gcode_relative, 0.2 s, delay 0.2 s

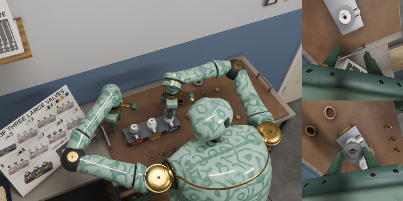R 457 20 132, 0 1 -100, -93 37 0, 52. L 476 281 147, 1 0 -100, -78 62 -1, 62. Base. Camera -351 480 1348, 58 -26 -78, -40 -91 1

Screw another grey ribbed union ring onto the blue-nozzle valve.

T1 G91 G1 X0.3 Y-0.5 Z-9.1 A0.0 B0.0 C0.0 S41.6
